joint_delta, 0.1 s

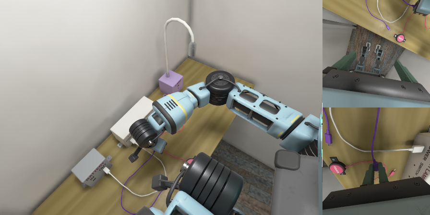R joints 114 27 -92 90 -97 97 -26, 541 -160 895, 0 -19 -98, 100 -3 0, 13. L joints 144 13 -83 112 120 -92 101, 323 -9 1102, 0 0 -100, 0 -100 0, 110. Torso joints 400. Base. Camera 344 60 1582, 32 -49 -81, -89 -44 -8

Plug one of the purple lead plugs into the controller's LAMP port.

R507576490577469467268487 L500500500499500500500500
